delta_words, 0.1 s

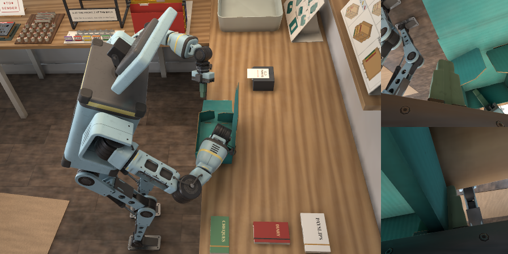R -28 1486 1101, -35 94 4, -9 0 -100, 9. L -32 1413 1462, -6 87 -48, 80 -25 -55, 0. Base. Camera 2265, -5 75 66, 100 7 0

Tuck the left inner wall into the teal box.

R left 4 down 12 near 3 ccw 1 tipleft 4 close 9 L right 4 up 8 near 8 tipaway 1 cw 8 tipright 4 B500500500
